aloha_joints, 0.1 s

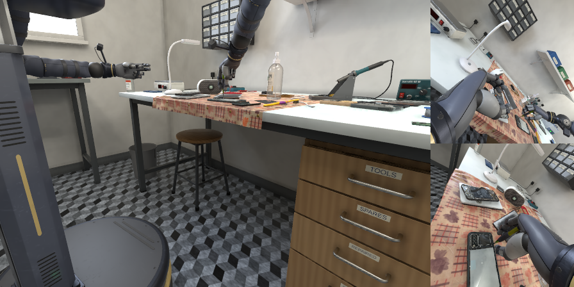R joints 68 46 -96 85 96 -23 -25, 586 -149 817, 9 15 -98, 60 78 17, 23, tips 15 28 125, 24 66 126, 6 66 125, -10 40 66, -21 39 59. L joints -17 27 7 103 121 -36 -4, 470 231 905, 29 -96 0, -96 -29 0, 35, tips 15 -22 124, 24 -72 125, 6 -72 125, -10 -40 66, -22 -39 59. Torso joints 704. Base. Camera -222 -693 856, 77 56 -29, 59 -81 0
[-0.291, 0.472, 0.117, 1.798, 2.109, -0.627, -0.066, 0.36, 0.015, -0.022, 0.124, 0.024, -0.072, 0.125, 0.006, -0.072, 0.125, -0.010, -0.040, 0.066, -0.022, -0.039, 0.059, 1.187, 0.801, -1.667, 1.485, 1.679, -0.395, -0.433, 0.24, 0.015, 0.028, 0.125, 0.024, 0.066, 0.126, 0.006, 0.066, 0.125, -0.010, 0.040, 0.066, -0.021, 0.039, 0.059, 0.704, 0.000, 0.000, 0.000]

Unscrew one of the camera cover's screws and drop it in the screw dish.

[-0.287, 0.474, 0.112, 1.797, 2.106, -0.623, -0.061, 0.36, 0.016, -0.022, 0.124, 0.024, -0.071, 0.125, 0.006, -0.072, 0.125, -0.010, -0.040, 0.066, -0.021, -0.039, 0.059, 1.189, 0.806, -1.712, 1.549, 1.228, -0.349, 0.120, 0.24, 0.015, 0.028, 0.125, 0.024, 0.066, 0.126, 0.006, 0.066, 0.125, -0.010, 0.040, 0.065, -0.021, 0.039, 0.059, 0.703, 0.000, 0.000, 0.000]
